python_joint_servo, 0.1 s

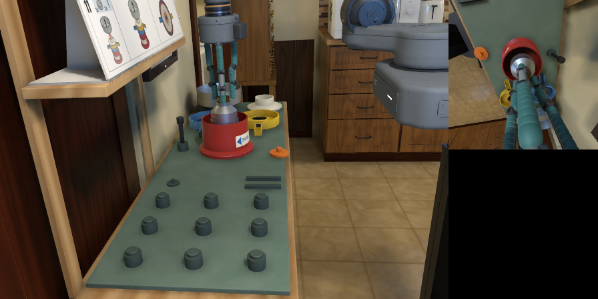R joints 44 -45 26 107 -15 55 -137, 521 -102 164, 0 -1 -100, 83 56 -1, 37. Torso joints 831. Camera 374 932 434, 14 -92 -38, -99 -12 -6
arm.servo_j([0.764, -0.791, 0.447, 1.876, -0.268, 0.962, -2.387])
arm.gripper.move(0.037)
torso.move(0.831)

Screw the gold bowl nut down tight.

arm.servo_j([0.781, -0.814, 0.447, 1.874, -0.269, 0.960, -2.650])
